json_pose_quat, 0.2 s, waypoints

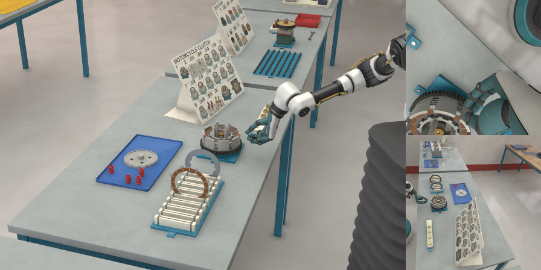R 385 -527 92, 83 -35 -44, -38 22 -90, 5, tips 15 36 124, 23 56 125, 6 57 125, -10 42 57, -22 41 51. Base. Camera 890 1239 1054, -16 -87 -47, -98 18 1
{"arm": {"position": [0.385, -0.527, 0.092], "rotation": [0.304, -0.448, 0.719, -0.435], "gripper": 0.005, "thumb": [0.015, 0.036, 0.124], "index": [0.023, 0.056, 0.125], "middle": [0.006, 0.057, 0.125], "ring": [-0.010, 0.042, 0.057], "little": [-0.022, 0.041, 0.051]}, "base": [0.000, 0.000, 0.000]}

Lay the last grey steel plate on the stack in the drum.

{"arm": {"position": [0.386, -0.528, 0.091], "rotation": [0.304, -0.449, 0.720, -0.434], "gripper": 0.015, "thumb": [0.014, 0.032, 0.124], "index": [0.024, 0.061, 0.125], "middle": [0.006, 0.062, 0.125], "ring": [-0.010, 0.040, 0.062], "little": [-0.021, 0.039, 0.056]}}
